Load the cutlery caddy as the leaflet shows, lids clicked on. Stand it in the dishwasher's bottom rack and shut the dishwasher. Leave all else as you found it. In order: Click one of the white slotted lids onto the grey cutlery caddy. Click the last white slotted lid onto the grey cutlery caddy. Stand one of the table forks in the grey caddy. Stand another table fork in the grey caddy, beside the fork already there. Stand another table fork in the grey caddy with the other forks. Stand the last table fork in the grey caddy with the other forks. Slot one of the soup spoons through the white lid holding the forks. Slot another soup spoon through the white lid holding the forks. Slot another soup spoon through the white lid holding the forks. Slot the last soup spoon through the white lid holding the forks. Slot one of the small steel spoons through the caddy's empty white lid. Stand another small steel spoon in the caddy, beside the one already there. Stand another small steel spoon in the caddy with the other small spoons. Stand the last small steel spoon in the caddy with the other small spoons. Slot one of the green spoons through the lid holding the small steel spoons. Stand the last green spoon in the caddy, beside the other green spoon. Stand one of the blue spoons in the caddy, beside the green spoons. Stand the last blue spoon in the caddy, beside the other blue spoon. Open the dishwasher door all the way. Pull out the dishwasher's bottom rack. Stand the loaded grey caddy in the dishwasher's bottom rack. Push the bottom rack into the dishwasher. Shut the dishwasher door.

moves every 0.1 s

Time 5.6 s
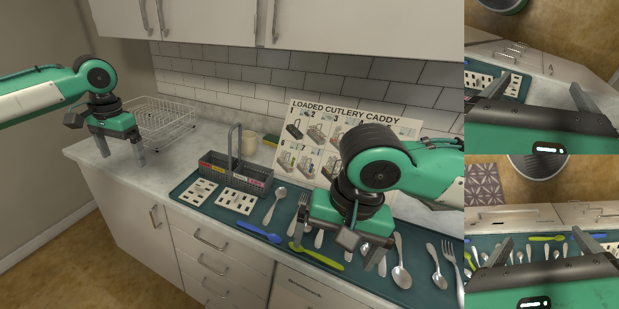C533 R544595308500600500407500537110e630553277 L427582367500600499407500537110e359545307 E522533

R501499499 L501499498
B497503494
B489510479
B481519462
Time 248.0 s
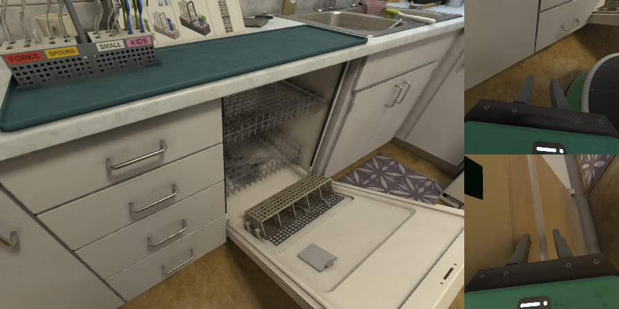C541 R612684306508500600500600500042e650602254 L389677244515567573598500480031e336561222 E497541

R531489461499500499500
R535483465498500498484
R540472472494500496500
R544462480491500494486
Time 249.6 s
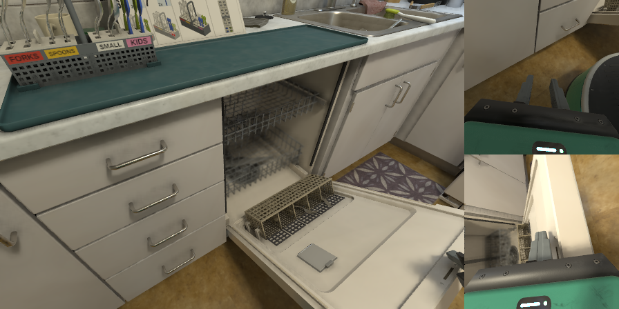C541 R640642313526563573544560433000e655526240 L389677244515567573598500480031e336561222 E497541

R506539491494500496500
R511543483497500498500
R514546480497500498500
R514547480497500498500
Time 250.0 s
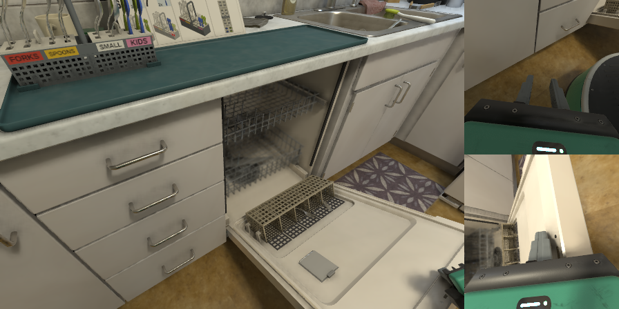C541 R643658308528566569546554430000e659540244 L389677244515567573598500480031e336561222 E497541

R513550480497500498500
R512553481496500498500
R511554482496500498500
R511552483497500498500
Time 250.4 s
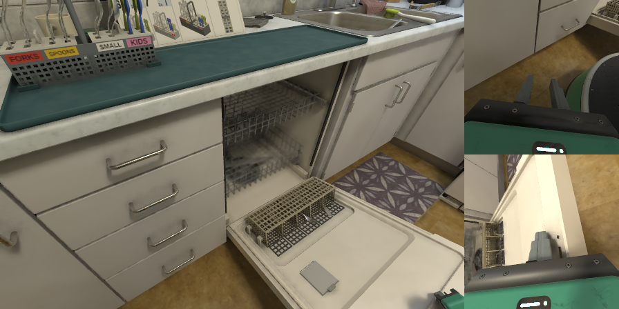C541 R649682300530569566548548427000e660558245 L389677244515567573598500480031e336561222 E497541

R509551485497500498500
R507550488497501498500
R506549490497501498500
R505546491497500499500
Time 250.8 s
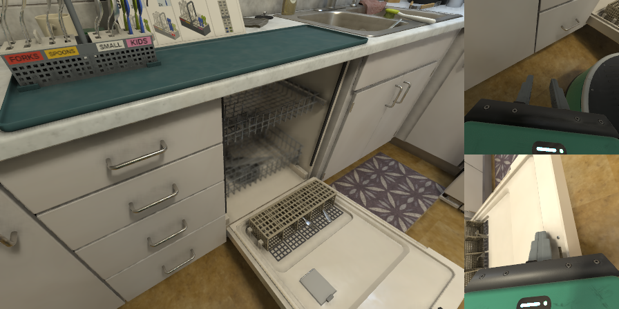C541 R652702295532570563549545425000e659578244 L389677244515567573598500480031e336561222 E497541

R504539493498500499500
R503532495498500499500
R502526497
R501524497
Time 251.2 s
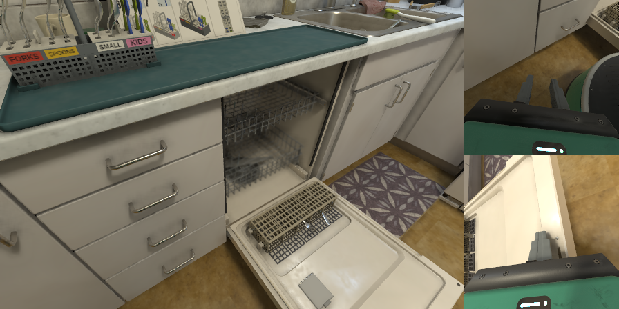C541 R654719292533572561550542424000e656591244 L389677244515567573598500480031e336561222 E497541

R501520498
R501514498499500499500
R501506499
hold
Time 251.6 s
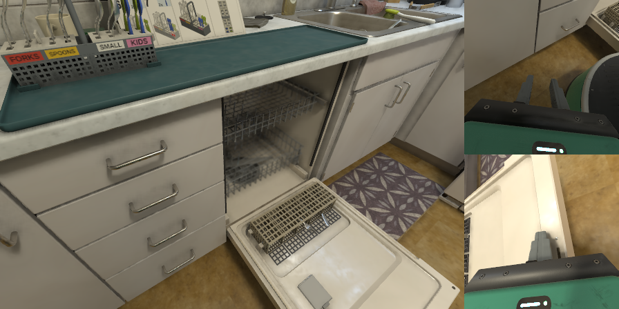C541 R654725292534572561551541424000e654596243 L389677244515567573598500480031e336561222 E497541

hold
hold
R493493505500500502500
R486481511500500503500
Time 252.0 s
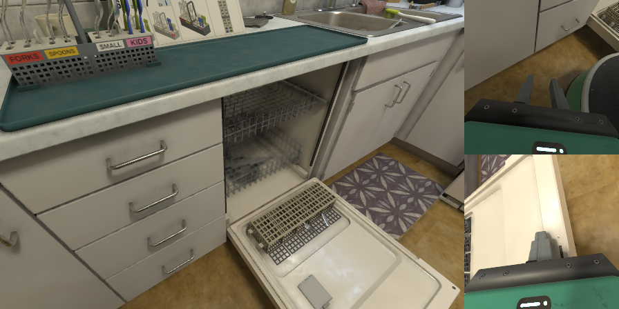C541 R652723293533572561550542424000e654595243 L389677244515567573598500480031e336561222 E497541

R478466521500499503500
R471459527500498504500
R462462535500498505500
R455468540500498505500
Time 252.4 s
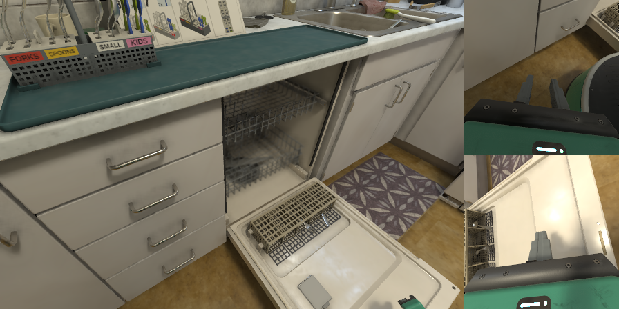C541 R638708306527574561549544425000e657585246 L389677244515567573598500480031e336561222 E497541

R449475545500497505500
R446479548500497505500
R445481549500497505500
R444481550500498505500e490521522
